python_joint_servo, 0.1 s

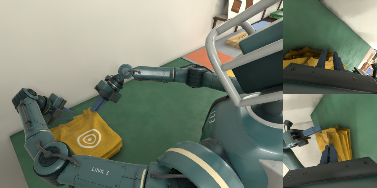R joints 78 0 -73 56 -79 54 49, 563 183 94, 7 79 -61, -5 -61 -79, 4. L joints 83 37 -75 43 113 -83 -165, 629 274 66, 11 -57 -81, 16 -80 58, 22. Torso joints 257. Base. Camera -24 410 638, 61 -50 -62, -65 -76 -1
right.servo_j([1.358, -0.006, -1.273, 0.976, -1.375, 0.936, 0.860])
right.gripper.move(0.004)
left.servo_j([1.444, 0.649, -1.317, 0.759, 1.973, -1.452, -2.881])
left.gripper.move(0.022)
torso.move(0.257)
base.move(0.000, 0.000, 0.000)

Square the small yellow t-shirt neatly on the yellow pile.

right.gripper.move(0.001)
left.servo_j([1.456, 0.624, -1.315, 0.709, 1.970, -1.467, -2.900])
